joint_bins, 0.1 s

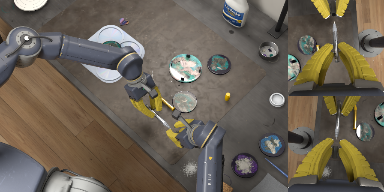R joints 1 43 2 111 -138 98 -76, 479 -363 79, 29 53 -80, 87 -49 0, 15. L joints 81 -11 -117 60 -67 54 -79, 532 -268 79, -24 -46 -86, -88 47 0, 12. Camera -208 -490 1634, 45 16 -88, 29 -96 -2

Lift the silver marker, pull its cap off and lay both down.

127 127 127 126 128 126 127 18 126 127 128 126 128 128 126 17
